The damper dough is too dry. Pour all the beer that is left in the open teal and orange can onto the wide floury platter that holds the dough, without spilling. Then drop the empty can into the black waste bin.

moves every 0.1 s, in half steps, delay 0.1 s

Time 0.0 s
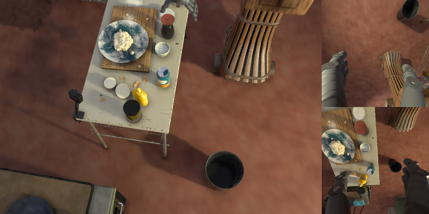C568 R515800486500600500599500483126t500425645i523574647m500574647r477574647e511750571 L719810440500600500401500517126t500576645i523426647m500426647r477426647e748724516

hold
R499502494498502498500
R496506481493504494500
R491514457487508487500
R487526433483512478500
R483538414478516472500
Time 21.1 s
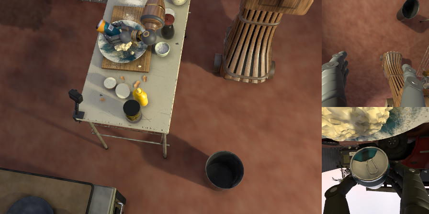C568 R427861504411529535464503407059t500455645i523529647m500531647r477529647e501830565 L719810440500600500401500517126t500576645i523426647m500426647r477426647e748724516

R502498502
R501498504
R500498500 L502498502
R501500494 L502500498
hold
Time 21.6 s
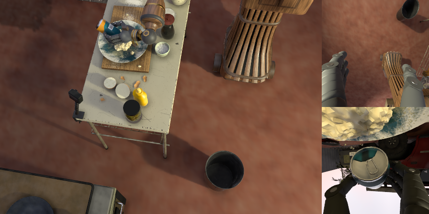C568 R427861504411529535464503407059t500455645i523529647m500531647r477529647e502831565 L719810440500600500401500517126t500576645i523426647m500426647r477426647e748724516

R500500498
R500498500
R500498502
hold
hold
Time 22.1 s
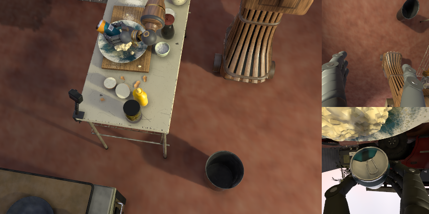C568 R427861504411529535464503407059t500455645i523529647m500531647r477529647e502831565 L719810440500600500401500517126t500576645i523426647m500426647r477426647e748724516

hold
R501498506 L500498502
hold
hold
hold
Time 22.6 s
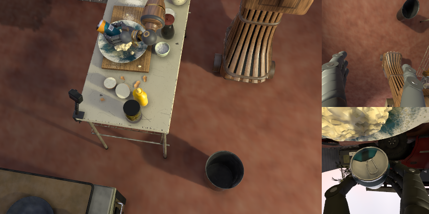C568 R427861504411529535465503407059t500455645i523529647m500531647r477529647e502830565 L719810440500600500401500517126t500576645i523426647m500426647r477426647e748723516

R501496494502498492500 L500500500
R506490485503496480500
R512480466504492466500
R520472447503490451500
R530464433498484446500
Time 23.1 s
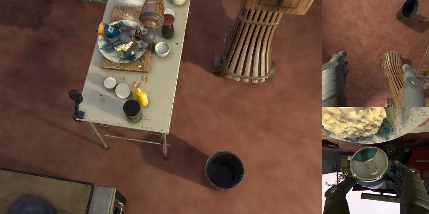C568 R429858497419549532471513405059t500455645i523529647m500531647r477529647e500827561 L719810440500600500401500517126t500576645i523426647m500426647r477426647e748723516

R535462428492480445500
R541458421488476446500
R547456412483472449500
R553454403479468456500
R556456400479466464500i500492498
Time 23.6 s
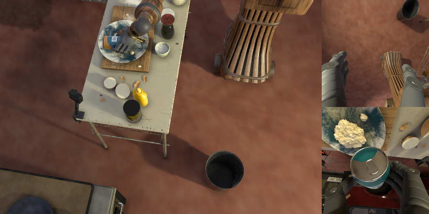C568 R441849476444582510498511401059t500455645i523529647m500531647r477529647e500828549 L719810440500600500401500517126t500576645i523426647m500426647r477426647e748724516

R560458399480466471500
R565462398481466477500
R569466397481466483500
R571472397482466488500
R574476400484468490500
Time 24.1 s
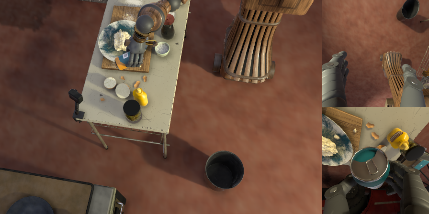C568 R459839448467592480531491405059t500455645i523528646m500531647r477529647e506832527 L719810440500600500401500517126t500576645i523426647m500426647r477426647e748724516

R577484399485470493500
R582496394488472497500
R586506393490472498500
R588516401490474498500
R589526410490476498500
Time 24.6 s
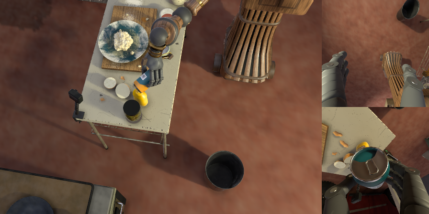C568 R485838417481590462556478420059t500455645i523528646m500531647r477529647e522836503 L720810440500600500401500517126t500576645i523426647m500426647r477426647e748724516

R589536416492478500500
R589546418496478499500
R589558424498480498500 L498500500
R588564428499480496500
R589570434499480496500
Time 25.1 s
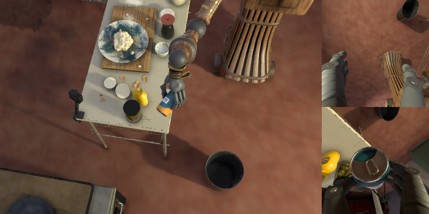C568 R510852395491589456571474434059t500455645i523528646m500531647r477529647e540842491 L719810440500600500401500517126t500576645i523426647m500426647r477426647e748723516

R588572438501480496500
R590576441501480494500
R591576443501480494500
R592576447501480494500
R594574448499480494500
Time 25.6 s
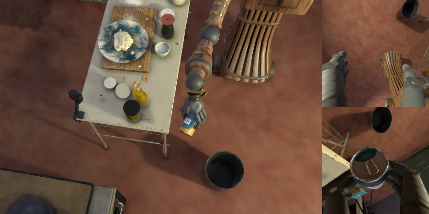C568 R535873379504590457581472448059t500455645i523528646m500531647r477529647e556844484 L719810440500600500401500517126t500576645i523426647m500426647r477426647e748723516

R598572451497480495500
R599570451495480497500
R601568453492480500500 L502498502
R601568453487480503500
R601570453480482506500 L500500498
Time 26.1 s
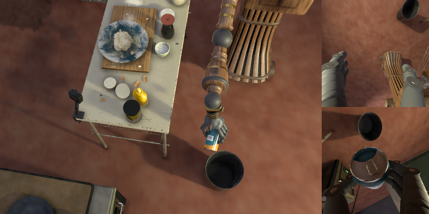C568 R563892366514588454589468466059t500455645i523528646m500531647r477529647e570841477 L720810440500600500401500517126t500576645i523426647m500426647r477426647e748723516

R599568455475484511500
R596562458470484514500
R592552464465486517500
R570538473468492515500
R545522484477496509500
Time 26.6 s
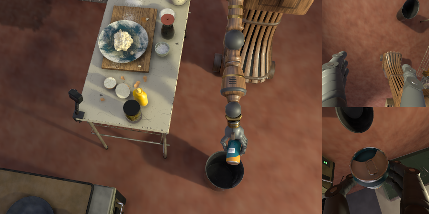C568 R587907356512576436595472485059t500455645i523528646m500531647r477529646e582842477 L720810440500600500401500517126t500576645i523426647m500426647r477426647e748724516

R523508491487498505500 L498498502
hold
hold
hold
hold
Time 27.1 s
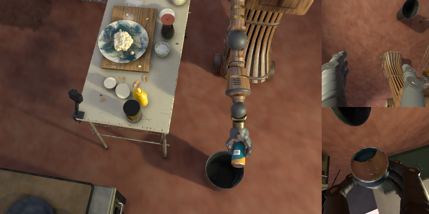C568 R591909355511570430596474489059t500455645i523528646m500531647r477529646e586845478 L719810440500600500401500517126t500576645i523426647m500426647r477426647e748723516

R500500500 L500500500
R500506502e498504500 L500506500e500506500
R500512502e498516500 L500514500e500516500
R500522502e500530502 L500524502e500526502
R500530500e498534500 L502532502e500536502
